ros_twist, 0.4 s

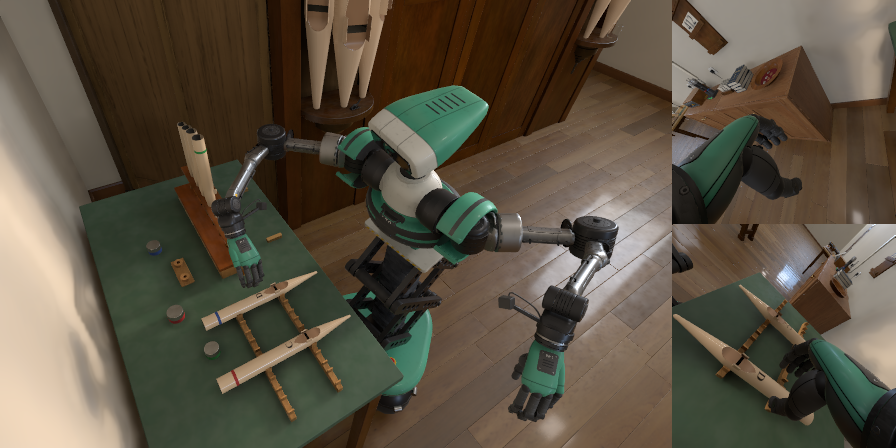R 520 -168 145, 6 -1 -100, 7 100 -1, 46, tips 15 16 125, 21 77 125, 4 77 125, -12 77 122, -27 80 110. L 303 538 282, 0 -1 -100, -87 -49 0, 62, tips 15 -9 125, 21 -85 126, 4 -86 125, -12 -86 122, -26 -84 111. Base. Camera 850 509 1093, -50 -51 -70, -75 66 6

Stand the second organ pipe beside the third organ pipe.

right_twist: {linear: {x: 0.015, y: 0.035, z: -0.104}, angular: {x: 0.00, y: 0.16, z: -0.06}}
right_gripper: {position: 0.046}
right_thumb: {thumb_x: 0.000, thumb_y: 0.000, thumb_z: 0.000}
right_index: {index_x: 0.000, index_y: 0.000, index_z: 0.000}
right_middle: {middle_x: 0.000, middle_y: 0.000, middle_z: 0.000}
right_ring: {ring_x: 0.000, ring_y: 0.000, ring_z: 0.000}
right_little: {little_x: 0.000, little_y: 0.000, little_z: 0.000}
left_twist: {linear: {x: 0.000, y: 0.000, z: 0.000}, angular: {x: 0.00, y: 0.00, z: 0.00}}
left_gripper: {position: 0.062}
left_thumb: {thumb_x: 0.000, thumb_y: 0.000, thumb_z: 0.000}
left_index: {index_x: 0.000, index_y: 0.000, index_z: 0.000}
left_middle: {middle_x: 0.000, middle_y: 0.000, middle_z: 0.000}
left_ring: {ring_x: 0.000, ring_y: 0.000, ring_z: 0.000}
left_little: {little_x: 0.000, little_y: 0.000, little_z: 0.000}
cmd_vel: {linear: {x: 0.000, y: 0.000}, angular: {z: 0.000}}
